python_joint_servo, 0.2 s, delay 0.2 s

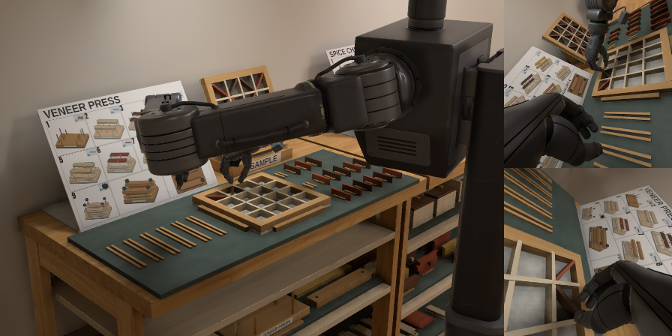R joints 39 43 -56 99 36 -52 14, 556 -167 64, 14 -11 -98, 82 56 6, 10, tips 12 28 105, 19 51 105, 4 50 105, -8 33 56, -18 33 51. L joints 77 48 -89 103 84 -47 -7, 519 109 164, 0 0 -100, -49 87 0, 13, tips 13 -27 105, 20 -52 106, 5 -52 105, -8 -34 56, -18 -33 50. Torso joints 830. Base. Camera -320 1216 705, 48 -80 -35, -86 -51 0
right.servo_j([0.672, 0.756, -0.977, 1.735, 0.630, -0.908, 0.247])
right.gripper.move(0.010)
right.move_thumb(0.012, 0.028, 0.105)
right.move_index(0.019, 0.051, 0.105)
right.move_middle(0.004, 0.050, 0.105)
right.move_ring(-0.008, 0.033, 0.056)
right.move_little(-0.018, 0.033, 0.051)
left.servo_j([1.339, 0.842, -1.547, 1.797, 1.458, -0.817, -0.124])
left.gripper.move(0.013)
left.move_thumb(0.013, -0.027, 0.105)
left.move_index(0.020, -0.052, 0.106)
left.move_middle(0.005, -0.052, 0.105)
left.move_ring(-0.008, -0.034, 0.056)
left.move_little(-0.018, -0.033, 0.050)
torso.move(0.830)
base.move(0.000, 0.000, 0.000)

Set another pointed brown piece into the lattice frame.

right.servo_j([0.695, 1.040, -1.007, 1.696, 1.201, -0.651, -0.385])
right.gripper.move(0.012)
right.move_thumb(0.013, 0.027, 0.105)
right.move_index(0.020, 0.052, 0.105)
right.move_middle(0.005, 0.052, 0.105)
right.move_ring(-0.009, 0.033, 0.056)
left.move_ring(-0.008, -0.034, 0.055)
